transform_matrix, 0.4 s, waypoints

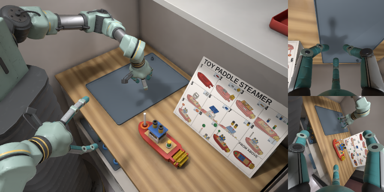R 369 -36 327, 7 84 -53, 96 8 26, 142, tips 0 -82 147, 71 41 147, -71 41 147. L 457 387 120, 7 26 -96, -100 4 -7, 42, tips 0 29 147, 25 -15 147, -25 -15 147. Base. Camera 660 -371 881, -17 65 -74, 97 25 -1
right matrix: -0.260 0.963 0.072 0.369 0.531 0.080 0.843 -0.036 0.806 0.258 -0.532 0.327; gripper: 0.142; thumb: 0.000 -0.082 0.147; index: 0.071 0.041 0.147; middle: -0.071 0.041 0.147
left matrix: -0.022 -0.997 0.074 0.457 -0.963 0.041 0.265 0.387 -0.267 -0.065 -0.962 0.120; gripper: 0.042; thumb: 0.000 0.029 0.147; index: 0.025 -0.015 0.147; middle: -0.025 -0.015 0.147
base: 0.000 0.000 0.000

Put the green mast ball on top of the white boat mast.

right matrix: -0.261 0.963 0.073 0.369 0.531 0.080 0.844 -0.035 0.806 0.259 -0.532 0.327
left matrix: 0.448 -0.893 0.032 0.412 -0.785 -0.376 0.493 0.550 -0.428 -0.246 -0.870 0.065; middle: -0.026 -0.015 0.147
